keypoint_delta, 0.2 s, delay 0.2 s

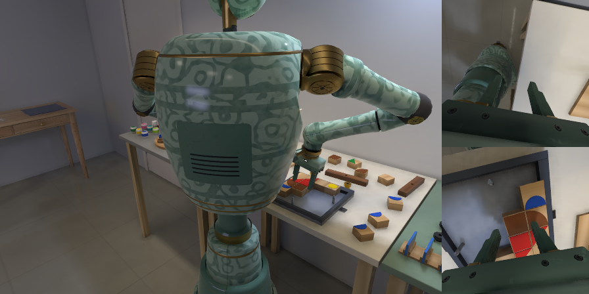R 290 562 982, -12 98 13, -67 -18 72, 57. L -38 542 1092, 0 100 1, 77 -1 64, 49. Base. Camera 628, -2 38 92, 100 4 0

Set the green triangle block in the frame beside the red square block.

R543491542522498492520506504 L500500501503500502496500496 B500500500
